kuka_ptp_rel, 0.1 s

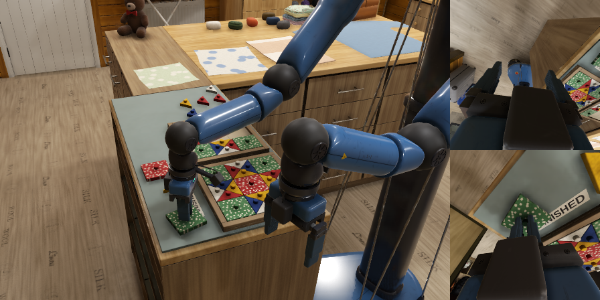R joints -1 41 46 0 -87 49, 662 -204 915, 0 0 -100, -75 -67 0, 12. L joints -10 39 76 0 -114 10, 632 118 1052, 0 0 -100, 0 -100 0, 94. Torso joints 776. Base. Camera 1080 471 1610, -53 -66 -54, -78 62 2

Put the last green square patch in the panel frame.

R: PTP_REL {A1 0.04, A2 -0.22, A3 1.20, A4 0.00, A5 -0.97, A6 -0.04}
R: GRIP(0.3)
